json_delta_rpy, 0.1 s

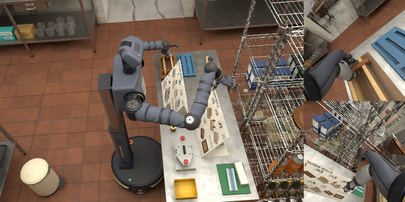R 607 -85 488, 0 0 -100, 100 0 0, 96, tips 15 -12 123, 21 106 124, 4 106 125, -13 107 122, -28 104 102. L 319 652 74, 3 -14 -99, -3 -99 14, 14, tips 15 -32 125, 21 -62 124, 2 -61 122, -10 -40 67, -21 -39 60. Base. Camera 196 -1121 1758, -2 61 -79, 100 -4 -5

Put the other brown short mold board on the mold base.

{"left": {"position": {"x": 0.0, "y": 0.0, "z": 8.0}, "grip": 0.51, "thumb": {"thumb_x": 0.0, "thumb_y": 8.0, "thumb_z": -0.4}, "index": {"index_x": 0.5, "index_y": -9.8, "index_z": 0.2}, "middle": {"middle_x": 0.7, "middle_y": -10.3, "middle_z": 1.2}}}
